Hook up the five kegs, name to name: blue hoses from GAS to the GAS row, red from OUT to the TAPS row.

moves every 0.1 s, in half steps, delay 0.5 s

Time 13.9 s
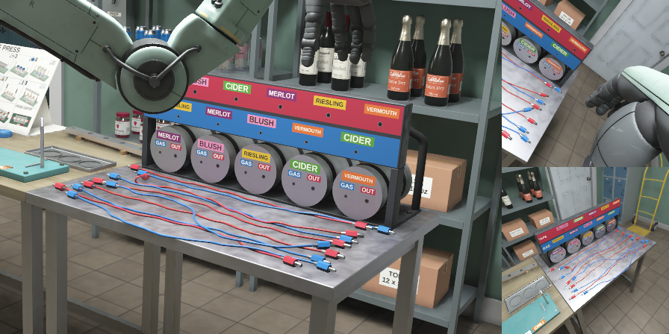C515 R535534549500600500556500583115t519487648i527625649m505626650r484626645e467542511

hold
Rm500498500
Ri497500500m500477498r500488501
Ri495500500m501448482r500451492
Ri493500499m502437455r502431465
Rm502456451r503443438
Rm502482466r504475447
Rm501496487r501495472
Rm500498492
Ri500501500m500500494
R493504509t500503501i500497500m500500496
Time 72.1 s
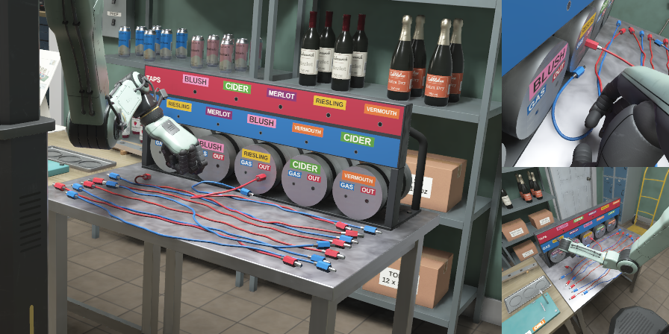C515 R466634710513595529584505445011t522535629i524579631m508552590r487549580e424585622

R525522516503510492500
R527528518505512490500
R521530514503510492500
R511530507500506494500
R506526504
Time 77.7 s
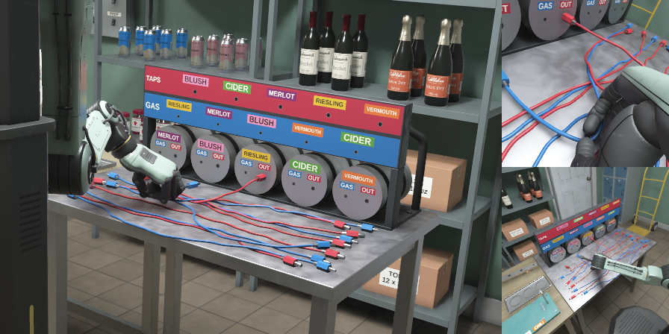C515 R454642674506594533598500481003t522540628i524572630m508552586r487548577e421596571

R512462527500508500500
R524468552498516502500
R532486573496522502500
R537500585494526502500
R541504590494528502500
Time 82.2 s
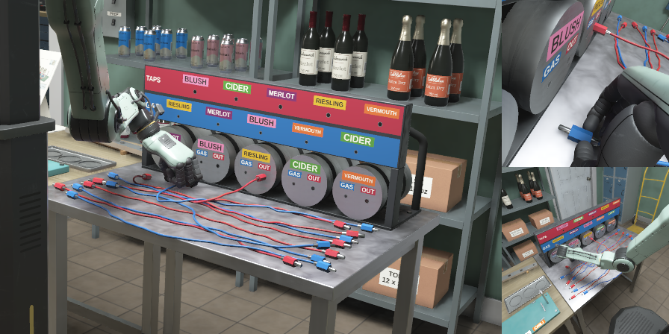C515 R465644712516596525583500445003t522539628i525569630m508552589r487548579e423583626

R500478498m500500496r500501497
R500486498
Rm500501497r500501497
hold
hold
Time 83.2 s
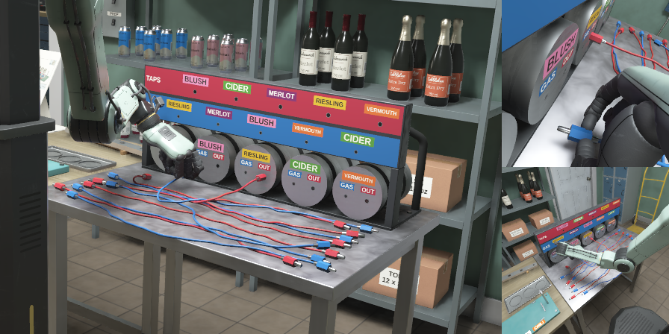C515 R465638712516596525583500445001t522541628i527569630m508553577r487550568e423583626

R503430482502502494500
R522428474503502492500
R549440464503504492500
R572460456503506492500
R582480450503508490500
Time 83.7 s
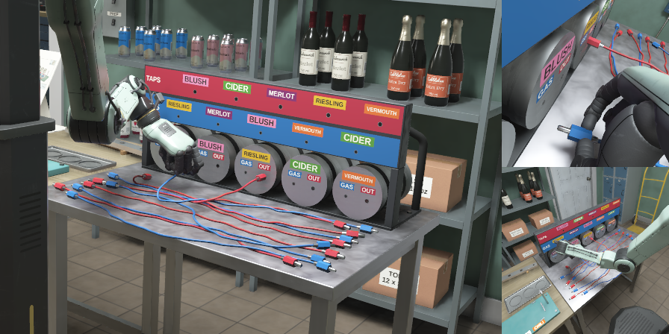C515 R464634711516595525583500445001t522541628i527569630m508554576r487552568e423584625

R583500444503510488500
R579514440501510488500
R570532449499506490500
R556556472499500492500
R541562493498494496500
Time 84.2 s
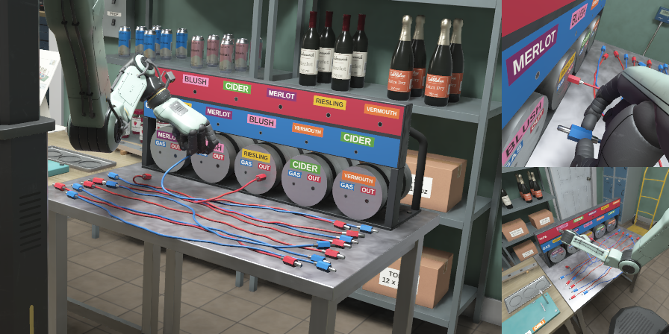C515 R477619702524593527581497442001t523541628i527569630m508554576r487552568e425587619

R526552506500492498500
R511532509500494498500t504514494
R504512504
hold
hold
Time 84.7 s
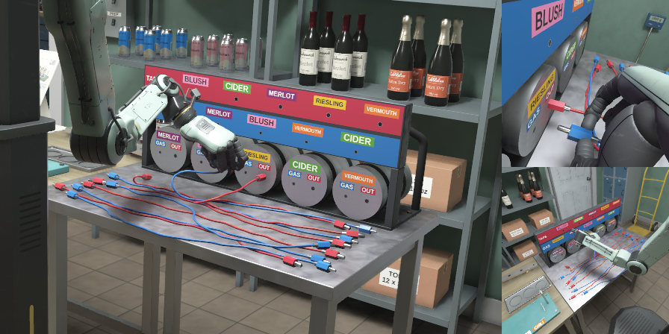C515 R496627690532591526578490438001t523541628i527569630m508554576r487552568e429590609

hold
hold
hold
hold
hold
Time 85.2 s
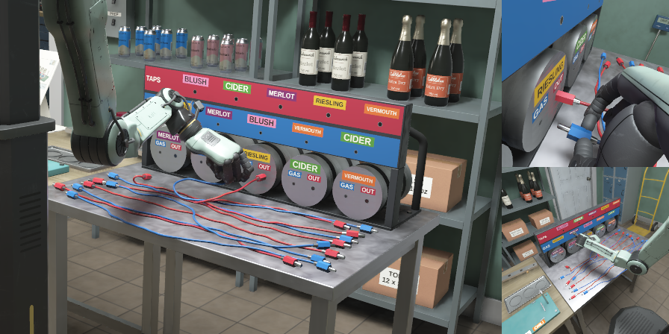C515 R499633691532591527580490441002t524540628i527569630m508554576r487552568e430590608

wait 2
R503500508498500504500
R505500518496500506500
R507500519496500504500
R507500515
R507500511498500500500
R505500508
R505498508
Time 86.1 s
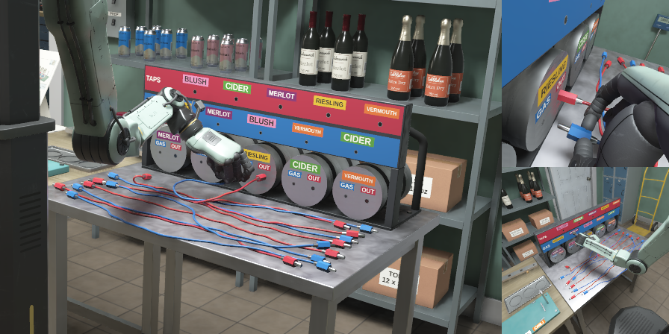C515 R499633693530592526580490441002t524540628i527569630m508554576r487552568e430590610

R505498508
R504500506
hold
hold
hold
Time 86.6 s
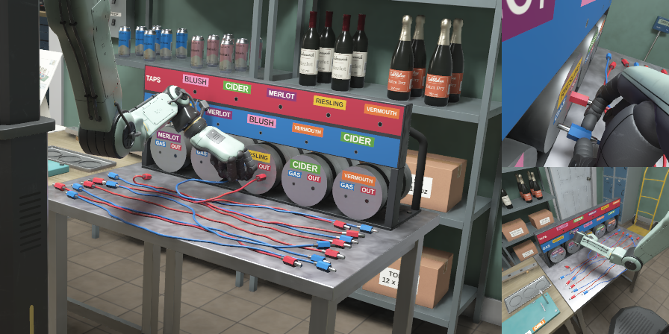C515 R501633696529592524580490441002t524540628i527569630m508554576r487552568e432588615

hold
R502498504500496500500
R502496504500494500500
R502494504500494500500
R502494506502494500500
R503494508502494498500
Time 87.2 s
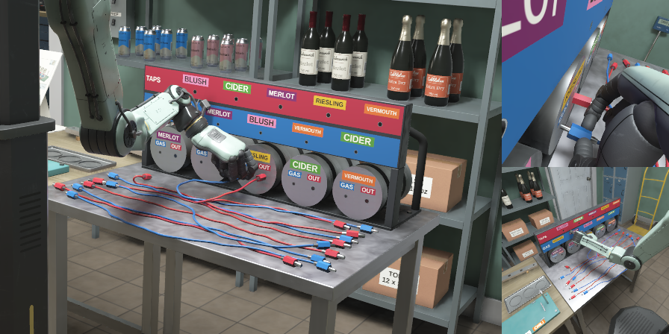C515 R501633697530592524580490441002t524540628i527569630m508554576r487552568e432587616

R505494510502496498500t503514494i501485491
R505496514504498498500
R505496516506498496500
Ri499484489
hold
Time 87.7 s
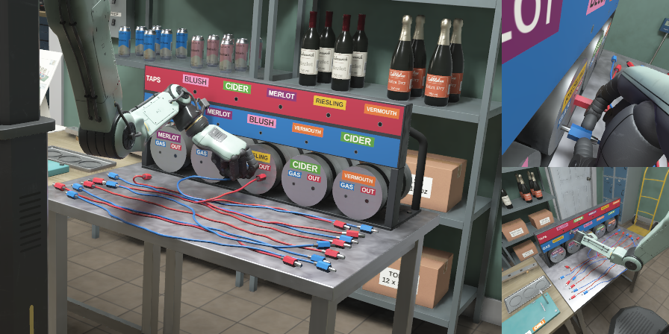C515 R502632697528592526583490445001t524541628i527569631m508554576r487552568e432588614

hold
Rt504514494i503486492
hold
Rt502511496i502489494
R502500504t501504498i501496498
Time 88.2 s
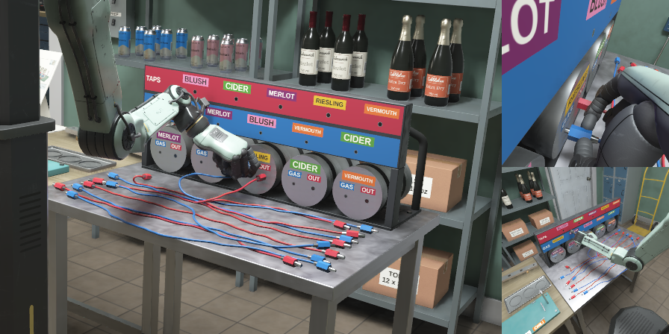C515 R502632699530591529583490445001t524541628i524569630m508554576r487552568e432588614

R500502500t500499500i499500500
Ri500501500
R498502498t500499500
R494502494502500498500t500499500i500501500
R491502487504500496500t500497500i499502499
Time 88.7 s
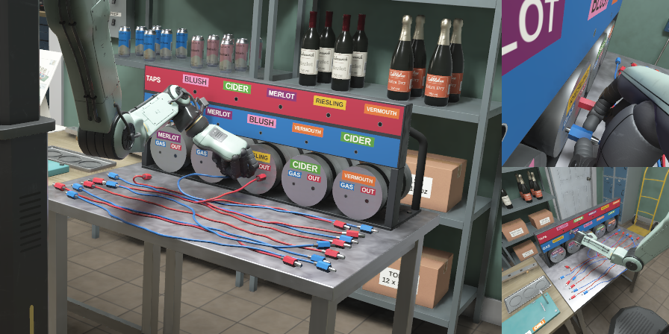C515 R502632699530591529583490446002t524541628i524569631m508554576r487552568e432588614

R487502483504498496500t500494501i499507499m500499504r500498503
R487502483506498496500t499495500m500498508r500497507
R493502489t499498500m500498509r500497508
Rt499501500m500500508r500499507
Rt499502500m500501506r500500505
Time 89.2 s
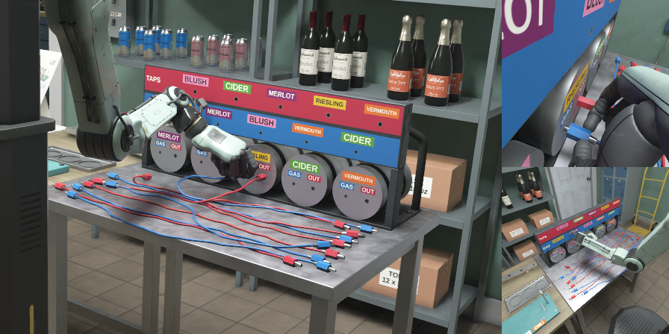C515 R501632698531590530583490446005t524538628i524572631m508554576r487552568e431589612

R500500500t499503500i500497500r500500504
Rt499505500i500496501
Rt500504500i501496500
Ri501495500
Ri500495500
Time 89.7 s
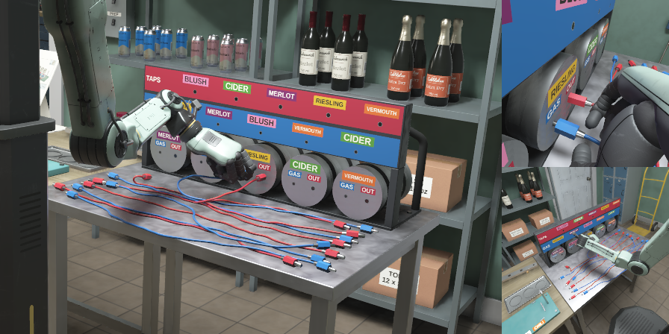C515 R499632695532589533584490446012t523534629i523578630m508552587r487549577e429591607

Rt500501500i500495500
Rt500502500
Rt500503500
Rt500504500
Rt500500499i500499500
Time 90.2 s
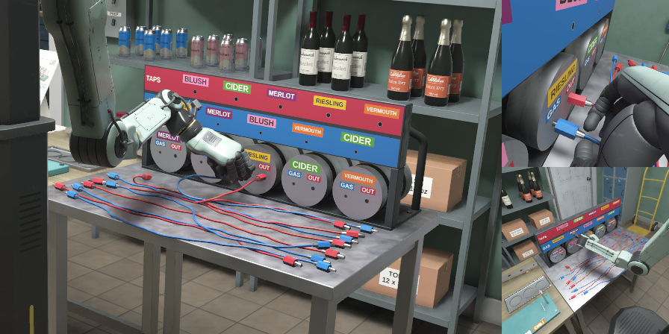C515 R499632695532589533584490446004t522539629i524572630m508552589r487549580e429591607

Rt500503498i501495498m500500498r500500498
Rt500502500i500499500m500500501r500500499
R502500502t500503499i500498499m499500500
R503498508t500501501i500502501m500500502r500500501
R507498513t500501501m500500501
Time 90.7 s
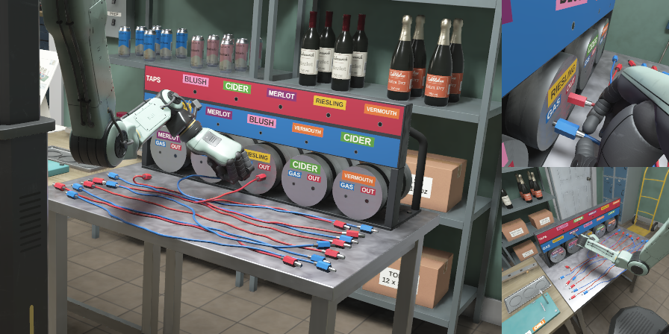C515 R499632695532589533584490446000t522543629i524569630m508552589r487549580e429591607

R509496517i500502501
R510496521
R510494525
R512492529
R515492533
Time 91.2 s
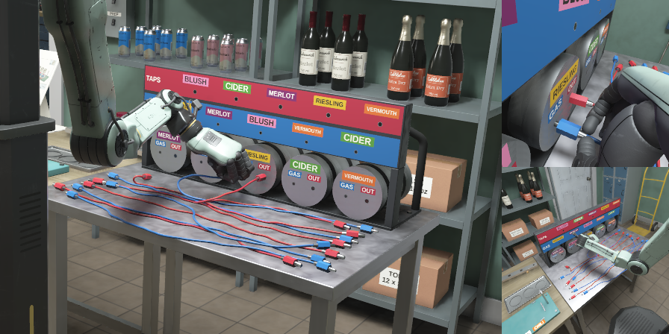C515 R500632696532589533584490446000t522544628i525568630m508552589r487549579e429591608

R517492535i500498501
R517492537i500497501
R513492533t500495500i499502501
R510490525t500492500i499507501
R507492515t500491500i499509500
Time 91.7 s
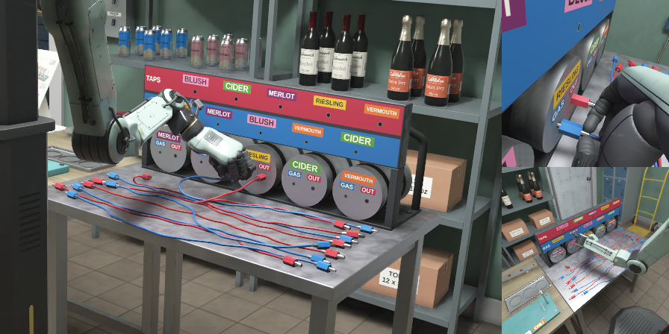C515 R500632696532589532583490445000t522545629i524571631m508552590r487549580e430590610

R502494504i499508500
R497500492i499503500
R495498490i500499500
hold
hold
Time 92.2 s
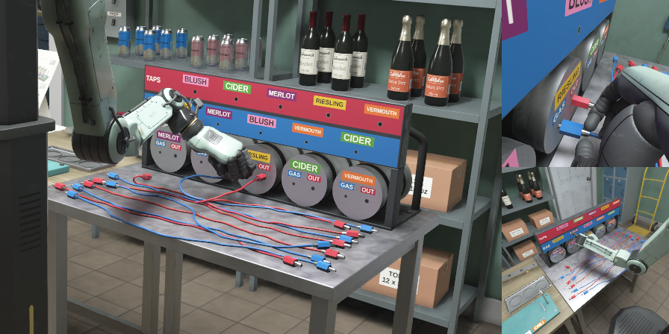C515 R500631697533588533583490445005t522539629i524574630m508552590r487549580e430590610

hold
hold
R498506496
R497512492t500502500i500498500
R498510494t501505500i501495500
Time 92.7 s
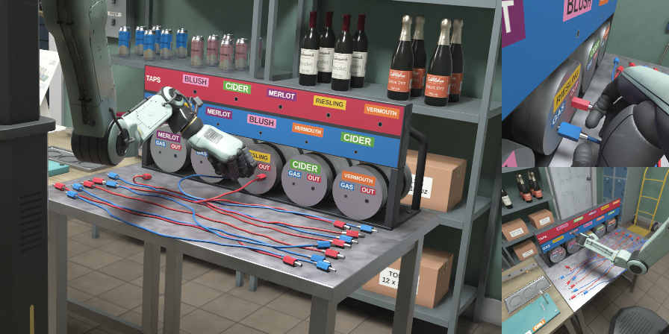C515 R500631697532589533584490446011t522535629i523579631m508552590r487549580e430590609

Ri501495500
Rt500503500i501495500
Ri501495500
Ri500495500
Rt500501500
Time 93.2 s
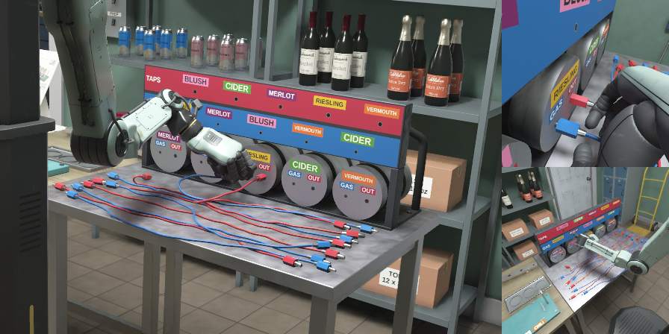C515 R500632696532589533584490446010t522536629i523577631m508552590r487549580e430591608

Rt500503500
Rt500504500
Rt500502499i501497499m500500499r500500499
Rt500504497i501493497m500500497r500500497
R502498506t501505496i502492496m500499496r500500496
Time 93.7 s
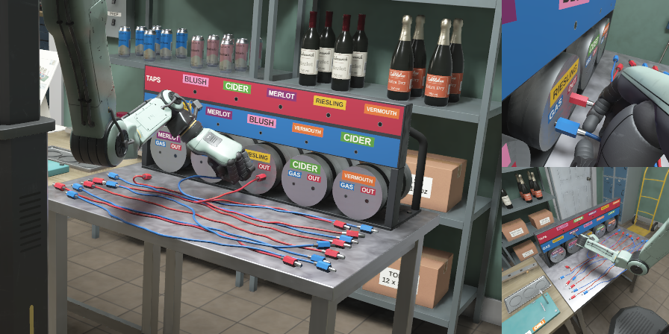C515 R500633696532589533584490446002t522540629i524569631m508552590r487549580e429591608

R505498510t500501501i500502500m500500501r500500501
R507496517i499503501
R508494521i499503501
R508496521
R510494523
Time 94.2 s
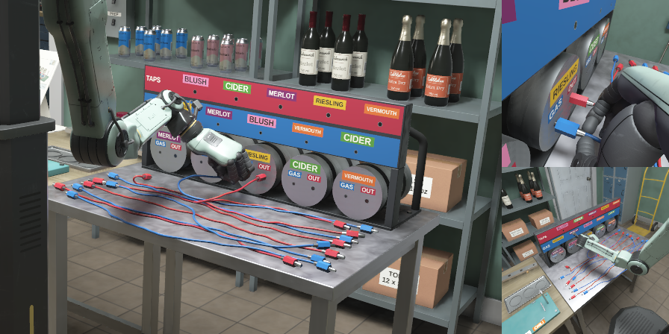C515 R500633696532589533584490446000t522544628i525566630m508552588r487549578e429591608

R510496523
R512494527i500498501
Rt500502499i500498499
Rt501504498i501496498m500500497r500500498
Rt504506497i501493496m500500496r500500496
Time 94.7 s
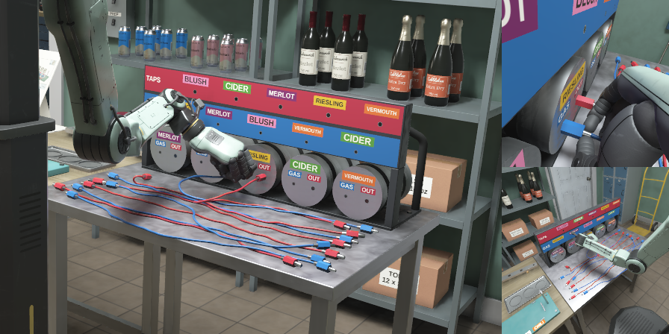C515 R501632698532589533583490446000t522544629i524570631m508552589r487549579e430590610

Rt505506498m500500496
Rm500500497r500500497
R500496506t505502499i501496498m500500499r499500500
R494494496t504496501i500501499m500500503r500500503
R491494489t503491502i499505499m500499504r500500505
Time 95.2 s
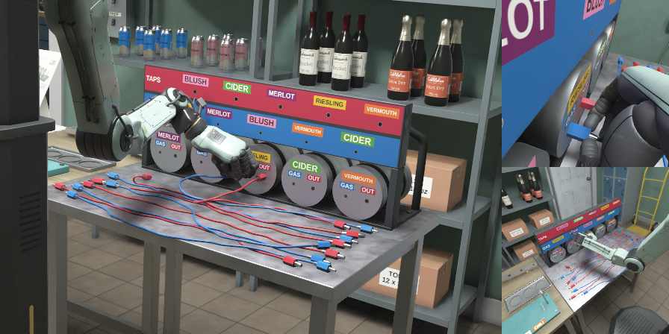C515 R502632700532589533583490446000t517544628i524572631m508552588r487549578e431589612

R489494483t503491502i499506499m500500503
R491496485t501494500m500501502
Rt501498499
Ri500500501
hold
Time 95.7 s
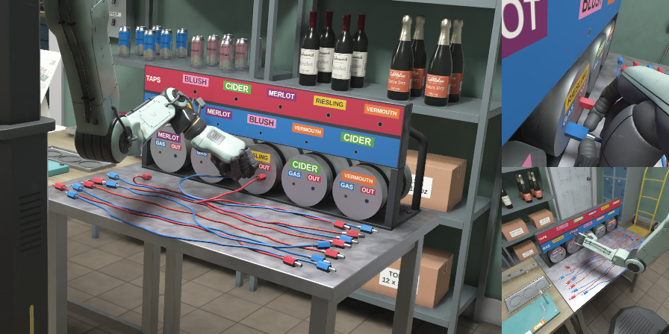C515 R502631699532589534584490446002t520542629i524573631m508552586r486549577e431589611

R500498500
R494484494
R487470485
R476460474
R463458465
